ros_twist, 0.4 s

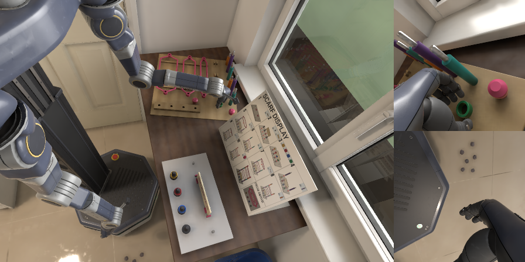R 66 -224 464, -81 12 -58, 50 -38 -78, 96, tips 15 -12 123, 21 106 124, 4 106 125, -13 107 122, -28 104 102. L 493 414 771, 0 0 -100, -38 -93 0, 38, tips 15 -20 124, 21 -73 125, 4 -73 125, -12 -74 122, -28 -76 109. Base. Camera 425 -333 1656, -1 53 -85, 97 22 12

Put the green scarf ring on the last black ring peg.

right_twist: {linear: {x: 0.000, y: 0.000, z: 0.000}, angular: {x: 0.00, y: 0.00, z: 0.00}}
right_gripper: {position: 0.096}
right_thumb: {thumb_x: 0.000, thumb_y: 0.000, thumb_z: 0.000}
right_index: {index_x: 0.000, index_y: 0.000, index_z: 0.000}
right_middle: {middle_x: 0.000, middle_y: 0.000, middle_z: 0.000}
right_ring: {ring_x: 0.000, ring_y: 0.000, ring_z: 0.000}
right_little: {little_x: 0.000, little_y: 0.000, little_z: 0.000}
left_twist: {linear: {x: 0.001, y: 0.000, z: -0.012}, angular: {x: 0.00, y: 0.00, z: 0.00}}
left_gripper: {position: 0.030}
left_thumb: {thumb_x: -0.001, thumb_y: -0.011, thumb_z: 0.000}
left_index: {index_x: 0.000, index_y: 0.010, index_z: 0.000}
left_middle: {middle_x: 0.000, middle_y: 0.011, middle_z: 0.000}
left_ring: {ring_x: 0.000, ring_y: 0.013, ring_z: 0.000}
left_little: {little_x: 0.000, little_y: 0.012, little_z: 0.000}
cmd_vel: {linear: {x: 0.000, y: 0.000}, angular: {z: 0.000}}
